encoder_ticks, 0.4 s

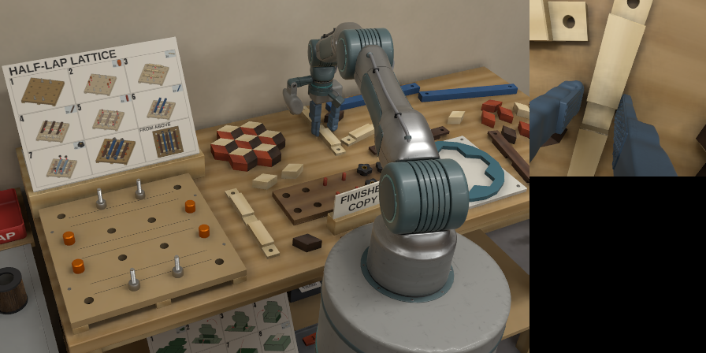R joints 16 75 47 0 58 -15, 747 -205 16, 0 0 -100, 1 100 0, 39. Torso joints 298. Base. Camera -657 631 1077, 72 -34 -60, -41 -91 2
2229,2897,2587,2047,2703,1876,39,298,0,0,2048

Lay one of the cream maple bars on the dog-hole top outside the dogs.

2230,2905,2577,2047,2708,1875,39,298,0,0,2048
